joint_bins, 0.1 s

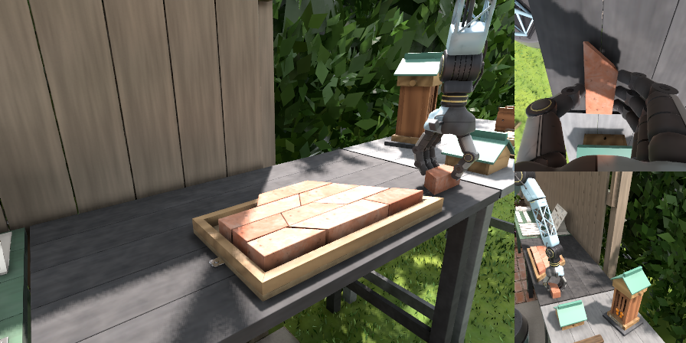R joints 81 40 -10 118 17 23 -54, 74 -568 53, 0 0 -100, 65 -76 0, 49, tips 0 -37 176, 30 35 178, 0 35 178, -30 35 178. Torso joints 503. Base. Camera 471 365 363, 13 -94 -33, -99 -13 -4

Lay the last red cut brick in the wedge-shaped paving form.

128 127 128 128 128 129 128 55 128 128 128 128 128 128 128 128 128 128 128 128 128 128 128 128
